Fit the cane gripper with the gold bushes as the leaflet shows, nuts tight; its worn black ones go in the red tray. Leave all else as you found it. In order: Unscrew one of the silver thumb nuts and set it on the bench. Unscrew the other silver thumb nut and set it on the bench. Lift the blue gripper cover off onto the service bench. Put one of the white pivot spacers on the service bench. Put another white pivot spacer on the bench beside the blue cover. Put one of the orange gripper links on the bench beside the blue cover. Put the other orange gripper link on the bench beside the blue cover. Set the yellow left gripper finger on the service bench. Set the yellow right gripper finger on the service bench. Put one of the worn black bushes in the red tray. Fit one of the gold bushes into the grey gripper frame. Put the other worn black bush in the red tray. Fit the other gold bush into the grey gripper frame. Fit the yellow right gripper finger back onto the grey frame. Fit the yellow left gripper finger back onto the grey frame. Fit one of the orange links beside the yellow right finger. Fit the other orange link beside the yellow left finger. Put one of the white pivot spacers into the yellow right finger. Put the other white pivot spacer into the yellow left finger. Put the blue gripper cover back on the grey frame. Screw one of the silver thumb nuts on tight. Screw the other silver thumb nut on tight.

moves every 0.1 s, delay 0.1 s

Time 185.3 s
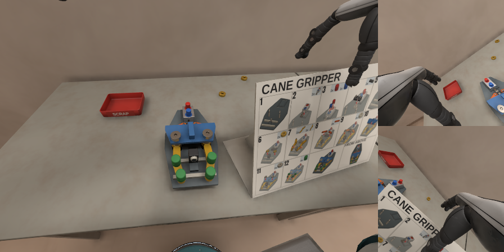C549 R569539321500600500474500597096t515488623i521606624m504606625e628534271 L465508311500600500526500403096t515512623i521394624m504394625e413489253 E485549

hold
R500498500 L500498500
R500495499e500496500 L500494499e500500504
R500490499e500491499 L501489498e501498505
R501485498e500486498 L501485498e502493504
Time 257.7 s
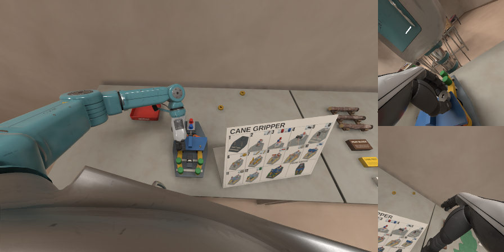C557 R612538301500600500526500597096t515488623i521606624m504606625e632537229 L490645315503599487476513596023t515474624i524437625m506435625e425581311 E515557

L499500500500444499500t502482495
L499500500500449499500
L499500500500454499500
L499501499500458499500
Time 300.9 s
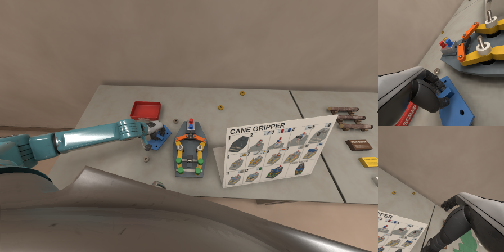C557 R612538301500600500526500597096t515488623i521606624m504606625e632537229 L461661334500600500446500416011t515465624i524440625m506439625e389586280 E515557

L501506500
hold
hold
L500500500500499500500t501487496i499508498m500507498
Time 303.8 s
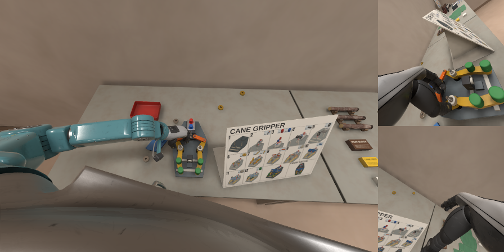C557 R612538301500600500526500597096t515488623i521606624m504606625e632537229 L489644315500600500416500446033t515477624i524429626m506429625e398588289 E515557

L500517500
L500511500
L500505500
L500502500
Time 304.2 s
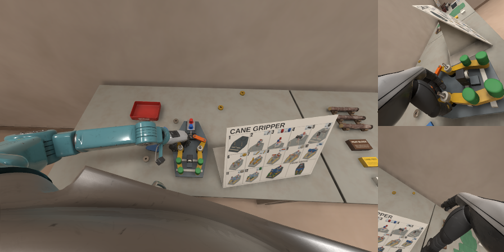C557 R612538301500600500526500597096t515488623i521606624m504606625e632537229 L489651315500600500416500446033t515477624i524429626m506429625e399591287 E515557

hold
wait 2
Lt500495500i500506500m500504500
hold
Lt500495500i500506500m500504500
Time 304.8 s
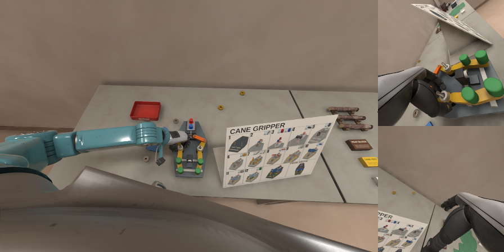C557 R612538301500600500526500597096t515488623i521606624m504606625e632537229 L489652315500600500416500446033t515477624i524429626m506429625e399591287 E515557

Lt500496500i499506500m500504500
Lt500496500i500506500m500504500
Lt500496500i500504500m500504500
Lt500501500i500501499m500504500
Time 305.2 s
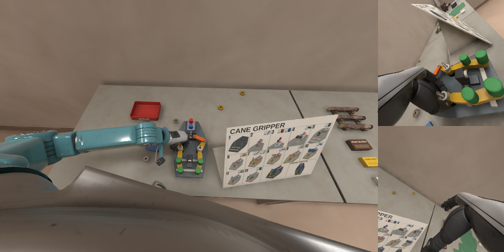C557 R612538301500600500526500597096t515488623i521606624m504606625e632537229 L489652315500600500416500446020t515471624i524437626m506435625e399591287 E515557

Lt500499500i499503499m500499500
Lt501493498i499506498m500502499
Lt501487497i499509498m500504498
Lt502484495i498510497m500507497
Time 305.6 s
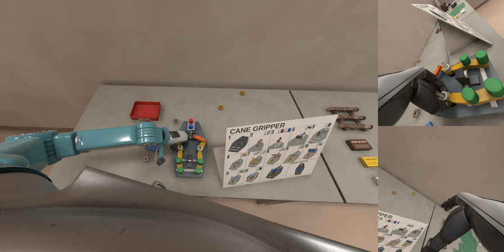C557 R612538301500600500526500597096t515488623i521606624m504606625e632537229 L490652315500600500416500446019t515471625i524438626m506436625e399591287 E515557

hold
L499495500
L499487500t502486496i498510497m499506498
L500478500
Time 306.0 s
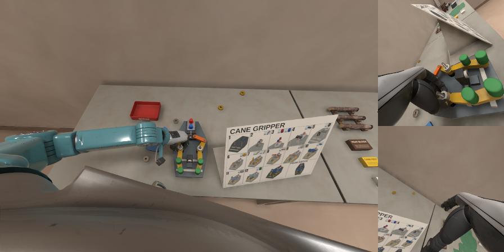C557 R612538301500600500526500597096t515488623i521606624m504606625e632537229 L489651315500600500416500446016t515469624i524439626m507437625e399591287 E515557

L500472500
L497471497500503500500
L492474492500509500500
L486483485500516500500
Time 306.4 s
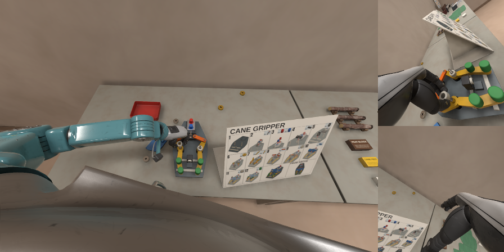C557 R612538301500600500526500597096t515488623i521606624m504606625e632537229 L489642315500600500415500447016t514469624i524439626m506438625e397587289 E515557

L481493480499521500500
L479501478499523500500
L479506478500523500500
L480512479500522500500
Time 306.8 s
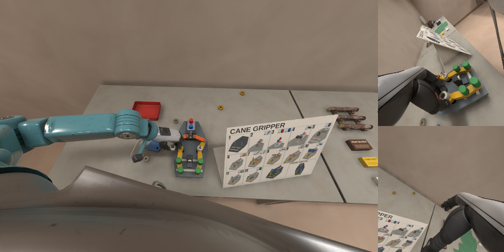C557 R612538301500600500526500597096t515488623i521606624m504606625e632537229 L483636308500600500405500469016t514469624i524439626m506438625e388577289 E515557

L481518480499521500500
L482523481499521500500
L483527482500520500500
L483529483500518500500
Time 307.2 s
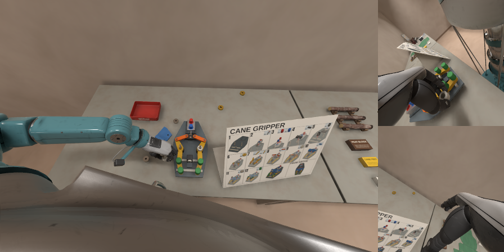C557 R612538301500600500526500597096t515488623i521606624m504606625e632537229 L474643298500600500400500504016t514469624i524439626m506438625e384572287 E515557

L484529483500517500500
L486530485500516500500
L488533487500515500500
L491531490500511500500
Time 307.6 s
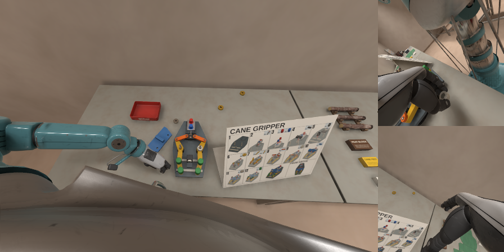C557 R612538301500600500526500597096t515488623i521606624m504606625e632537229 L467656291500600500404500529016t514469624i524439626m506438625e384573286 E515557

L495526495
L499519498
L500512500
L500506500
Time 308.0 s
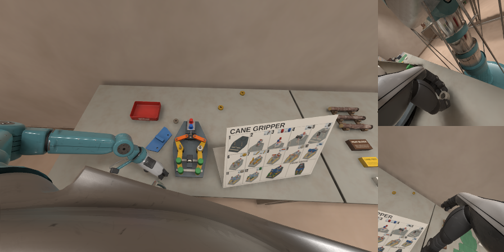C557 R612538301500600500526500597096t515488623i521606624m504606625e632537229 L465666288500600500407500538016t514469624i524439626m506438625e387578286 E515557

hold
L500501500500501500500
L500500500
hold
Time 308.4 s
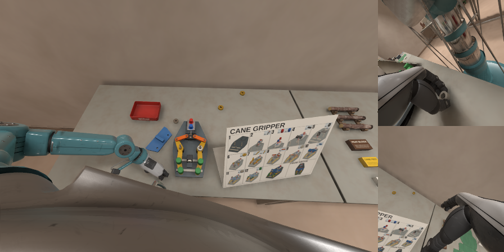C557 R612538301500600500526500597096t515488623i521606624m504606625e632537229 L464668288500600500407500538016t514469624i524439626m506438625e387579286 E515557

Lt501489497i499507498m500504499
L500500500500499500500t500496499i500503499m500501499
Lt500501500i500499500m500499500
L500499500t500501500m500499500
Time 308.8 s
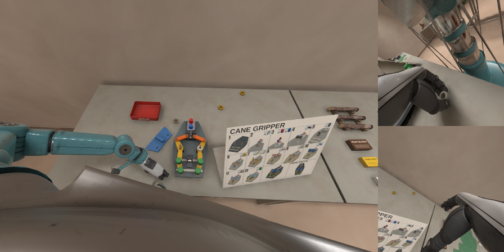C557 R612538301500600500526500597096t515488623i521606624m504606625e632537229 L464668288500600500408500538017t514470624i525439626m506437625e387579286 E515557

L500498500t500502500i499498500m500498500
L500491500t500502500i500498500m500498500
L501482501t501505500i500493500m500494500
L506472504500499500500t501506500i500491499m500494500
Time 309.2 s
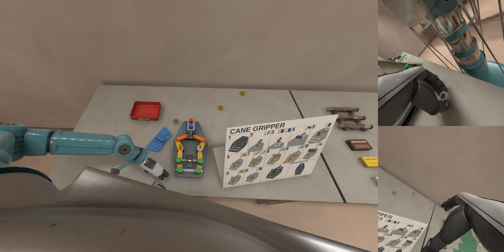C557 R612538301500600500526500597096t515488623i521606624m504606625e632537229 L464667288500600500407500538021t514472624i524436626m506435625e387578286 E515557

L512465507500498500500i499494499e497487508
L521459511500496500500
L526456514500495500500
L527461515500494500500
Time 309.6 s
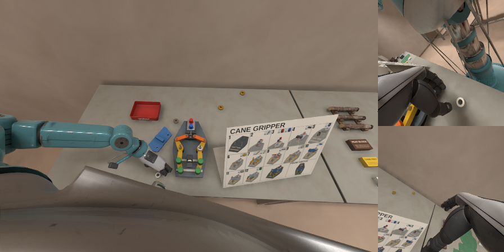C557 R612538301500600500526500597096t515488623i521606624m504606625e632537229 L469652291500600500406500535034t515478624i524429625m506429625e385573288 E515557

L527470514500494500500
L533482517499493500500
L539492521499492500500
L546496525500491500500
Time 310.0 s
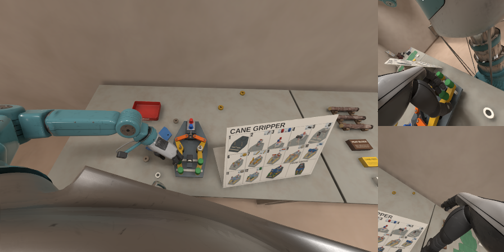C557 R612538301500600500526500597096t515488623i521606624m504606625e632537229 L482639298500600500403500526034t515478624i524429625m506429625e391574295 E515557

L548496526501490500500
L546496525501490500500
L541498522500491500500
L531501516500493499500
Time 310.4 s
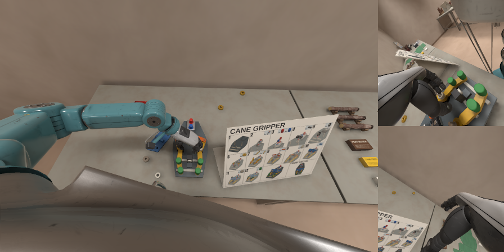C557 R612538301500600500526500597096t515488623i521606624m504606625e632537229 L501638308500600500401500513034t515478624i523429625m506429625e407582303 E515557

L520503511501495499500
L512504507
L507503504500499500500
L503502502
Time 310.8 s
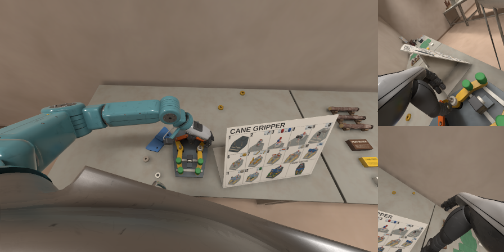C557 R612538301500600500526500597096t515488623i521606624m504606625e632537229 L511639313500600500400500505034t515478624i523429625m506429625e417585305 E515557

hold
hold
hold
L500510500
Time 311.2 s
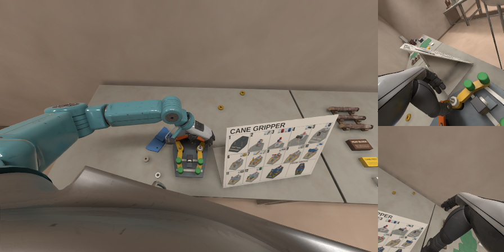C557 R612538301500600500526500597096t515488623i521606624m504606625e632537229 L512639314500600499400500505034t515478624i523429625m506429625e418585305 E515557

L500520500501500500500
L500525499
L500524499
L500518500
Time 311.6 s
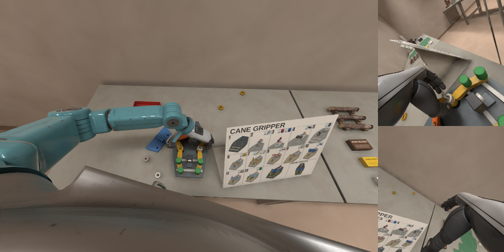C557 R612538301500600500526500597096t515488623i521606624m504606625e632537229 L512646314500600500400500505034t515478624i523429625m506429625e418588304 E515557

L500511500
L500505500
hold
hold
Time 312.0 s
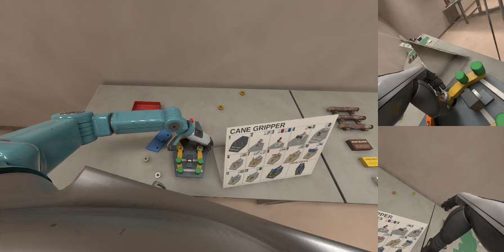C557 R612538301500600500526500597096t515488623i521606624m504606625e632537229 L512651314500600500400500505034t515478624i523429625m506429625e419590302 E515557

Lt500497500i500502500m500502500
Lt500494500i500504500m500504500
hold
Lt500495500i500504500m501504500
Lt500496500i500504500m501504500
Lt500496500i500504500m500504500
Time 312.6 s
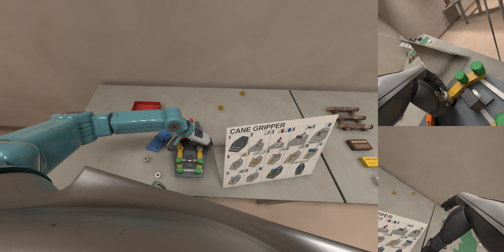C557 R612538301500600500526500597096t515488623i521606624m504606625e632537229 L512651314500600500400500505024t515472624i523433625m506433625e419590302 E515557

Lt500496500i500504500m500504500
Lt500501500i500504500m500499500
Lt500498500i500501500m500501500
Lt501491498i500502499m500504499
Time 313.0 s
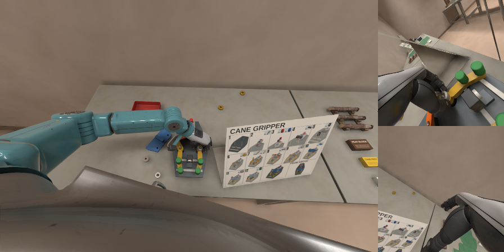C557 R612538301500600500526500597096t515488623i521606624m504606625e632537229 L512651314500600500400500505019t515471625i524437626m507436625e419590302 E515557

Lt501488496i499503498m499505498
Lt501491497i499503499
L500499500t501491497i499504499
L500491500
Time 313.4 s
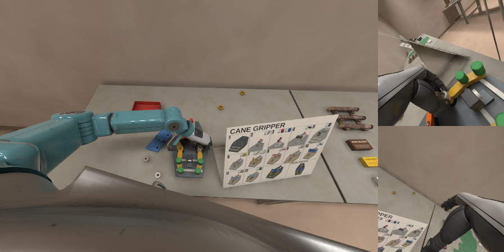C557 R612538301500600500526500597096t515488623i521606624m504606625e632537229 L512651314500600500400500505017t515469624i523436625m506436625e419590302 E515557

L500482500
L500474500
L498470499499499500500e494487508
L490472498500495500500
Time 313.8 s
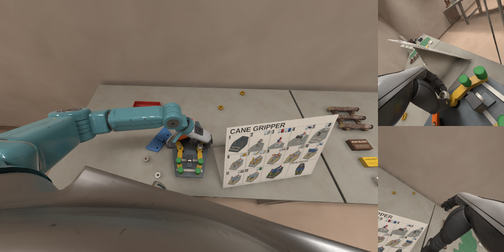C557 R612538301500600500526500597096t515488623i521606624m504606625e632537229 L512645314500600500400500505017t515468624i523436625m506436625e418588304 E515557

L479479496500491500500
L465489492500485500500t500491498i500505499
L454497489499481500500t500489497i499506498m500506498
L448500488499478500500t500488497
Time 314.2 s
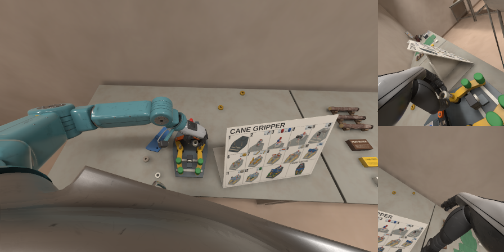C557 R612538301500600500526500597096t515488623i521606624m504606625e632537229 L503636312500600500400500492017t515468624i524436625m506436625e408584302 E515557

L447503488500477500500t501487496i499506498m500507498
L452512489500479500500
L458524490500482500500
L464537492500485500500t501490497i499505499m500505498
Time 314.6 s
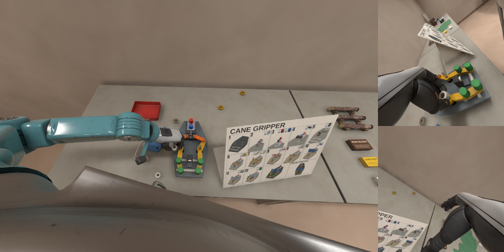C557 R612538301500600500526500597096t515488623i521606624m504606625e632537229 L482638307501600500408501461016t515468624i524437625m506436625e388579287 E515557

L468546493500487501500t501492498i499504499
L474548494500489501500
L480546495500491500500
L489536497500495500500t501491498
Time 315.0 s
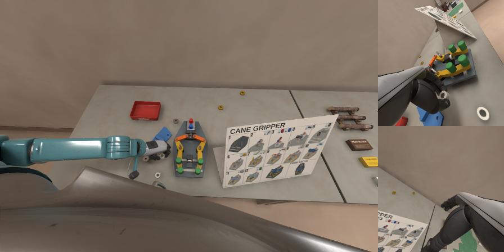C557 R612538301500600500526500597096t515488623i521606624m504606625e632537229 L469653304500600500417500445017t515468624i523437625m506436625e382579276 E515557

L496526499t501489497i499505499
L499516500t500490497
L500510500t500491498i500504499
hold
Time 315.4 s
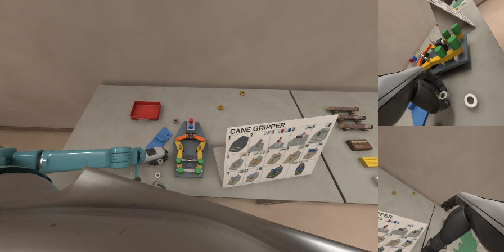C557 R612538301500600500526500597096t515488623i521606624m504606625e632537229 L465667303500600500420500440017t515469624i523437625m506436625e384584272 E515557

hold
L500500500
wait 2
L500500500500499500500t500495499i499502499m500502499
Lt500500499i500501500m500501500
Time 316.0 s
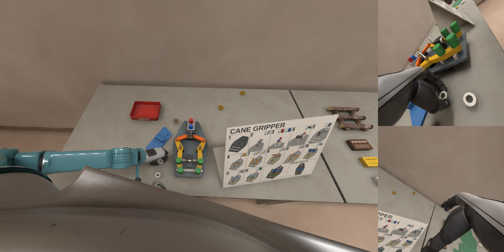C557 R612538301500600500526500597096t515488623i521606624m504606625e632537229 L465668303500600500420500440017t514469624i524437625m506436625e384585272 E515557

L500500500500499500500t500501500i500499500m500499500
L500498500t500501500i500498500m500498500
L500491500t500502500i500497500m500497500
L501482501500499500500t500502500i500497500m500497500
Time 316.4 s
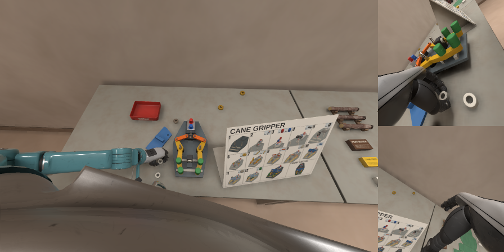C557 R612538301500600500526500597096t515488623i521606624m504606625e632537229 L465668303500600500421500438020t514471624i524436625m506435625e384585272 E515557

L506472506500492500500t501507500i500494500m500494500e497493505
L511465511500484500500m500496500
L517462517500476500500
L521463520500470500500
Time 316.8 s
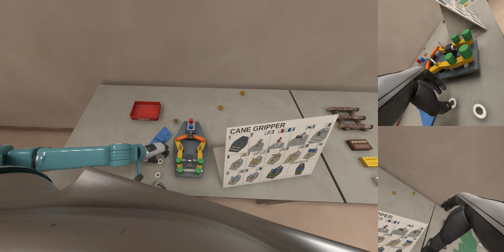C557 R612538301500600500526500597096t515488623i521606624m504606625e632537229 L467657306500600500429500430031t515476624i524430625m506429625e383583273 E515557

L523464522500468500500
L523465522500467500500
L525474523500464501500
L526485525500462501500e568537512
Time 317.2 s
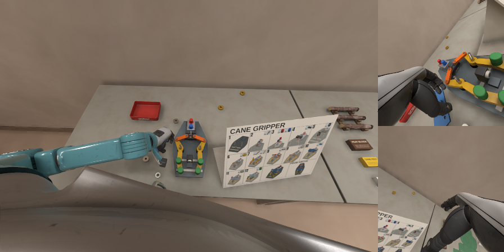C557 R612538301500600500526500597096t515488623i521606624m504606625e632537229 L477642315501600500467500406034t515478624i524429625m506429625e396596275 E515557

L526499524500463501500e568528510
L524508522501467501500e561520506
L518511516501476501500
L512510511501484500500
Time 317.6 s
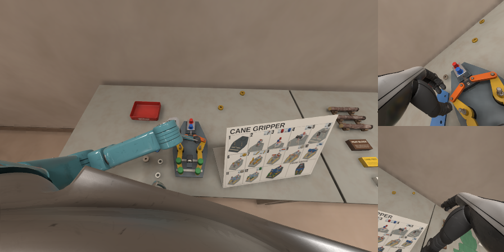C557 R612538301500600500526500597096t515488623i521606624m504606625e632537229 L487640324500600500519499402034t515478624i524429625m506429625e423608278 E515557

L507508507500490500500
L504505504500494500500
hold
hold
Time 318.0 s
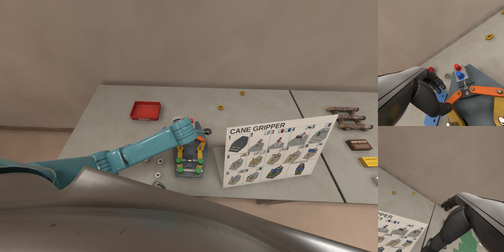C557 R612538301500600500526500597096t515488623i521606624m504606625e632537229 L490643328500600500536500407034t515478624i524429625m506429625e432610279 E515557

L500501500
hold
hold
L500508500t500498500m500501500
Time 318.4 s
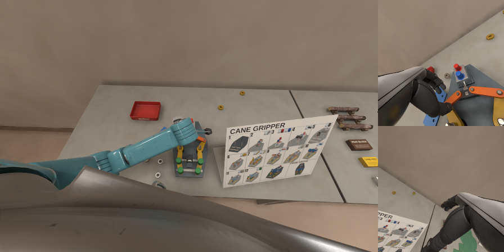C557 R612538301500600500526500597096t515488623i521606624m504606625e632537229 L490643328500600500536500407034t515478624i524429625m506429625e432610279 E515557

L499515500t501493499i500502500m500503499
L499518500t500497500m500502500
L499516500t500497500i500501500m500501500
L500512500t500493498i499503499m500504499
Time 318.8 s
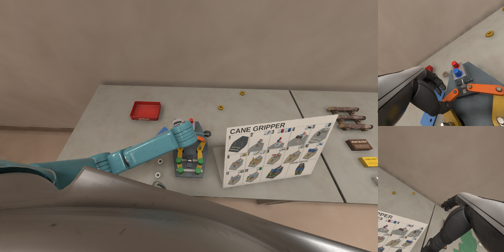C557 R612538301500600500526500597096t515488623i521606624m504606625e632537229 L490647328500600500536500407029t515474624i524430625m506431625e432611277 E515557

L500508500t500501500i500501500m500501500
L500504500
hold
L500500500
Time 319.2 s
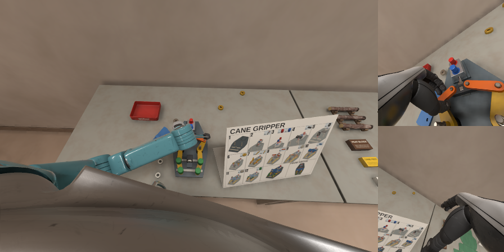C557 R612538301500600500526500597096t515488623i521606624m504606625e632537229 L490652328500600500536500407025t515473624i524432625m506433625e431611276 E515557

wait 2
Lt500496500i500504500m500504500
hold
Lt500496500i500504500m500505500
Lt500496500i500504500m500505500
